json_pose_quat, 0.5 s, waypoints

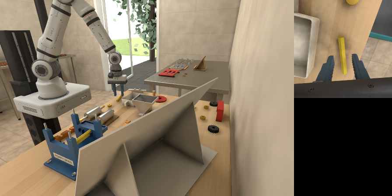R 393 194 887, 0 0 -100, -95 -31 0, 36. Base. Camera 935 -554 1245, -39 83 -39, 91 41 -2
{"arm": {"position": [0.393, 0.194, 0.887], "rotation": [0.001, 0.809, -0.588, -0.002], "gripper": 0.036}, "base": [0.000, 0.000, 0.000]}

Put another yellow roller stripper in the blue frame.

{"arm": {"position": [0.393, 0.195, 0.864], "rotation": [0.000, 0.809, -0.587, -0.002]}}
